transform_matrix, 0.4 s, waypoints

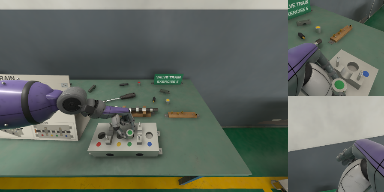R 345 -350 539, 45 63 -63, 89 -34 30, 96, tips 15 -12 123, 21 106 124, 4 106 125, -13 107 122. L 363 59 100, -46 -38 -80, -77 63 14, 14, tips 15 -26 124, 16 -65 126, 6 -45 63, -10 -42 56. Base. Head 0 42. Camera 175 0 464, 74 0 -67, 0 -100 0
right matrix: 0.029 0.892 0.451 0.345 0.699 -0.341 0.629 -0.350 0.715 0.297 -0.633 0.539; gripper: 0.096; thumb: 0.015 -0.012 0.123; index: 0.021 0.106 0.124; middle: 0.004 0.106 0.125; ring: -0.013 0.107 0.122
left matrix: -0.451 -0.765 -0.460 0.363 -0.681 0.628 -0.377 0.059 0.577 0.143 -0.804 0.100; gripper: 0.014; thumb: 0.015 -0.026 0.124; index: 0.016 -0.065 0.126; middle: 0.006 -0.045 0.063; ring: -0.010 -0.042 0.056
base: 0.000 0.000 0.000
head: -0.001 0.739

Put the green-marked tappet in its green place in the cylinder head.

left matrix: -0.461 -0.761 -0.457 0.367 -0.677 0.635 -0.373 0.058 0.574 0.137 -0.807 0.097; gripper: 0.000; thumb: 0.017 -0.044 0.119; index: 0.018 -0.048 0.120
head: -0.002 0.738
